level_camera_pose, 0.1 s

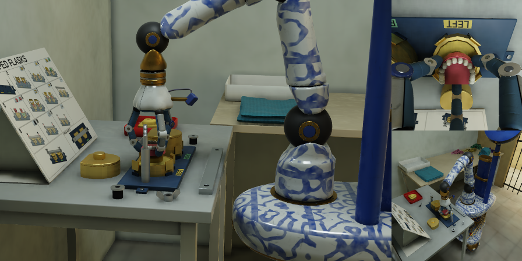R -93 348 1266, 1 100 0, -59 1 -81, 50, tips 0 -33 146, 29 17 147, -28 16 147. Base. Camera 420, 0 24 97, 100 -2 0
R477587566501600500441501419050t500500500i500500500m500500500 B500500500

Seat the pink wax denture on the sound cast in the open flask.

R477588566501600500441501419036t500506498i492496498m508495497
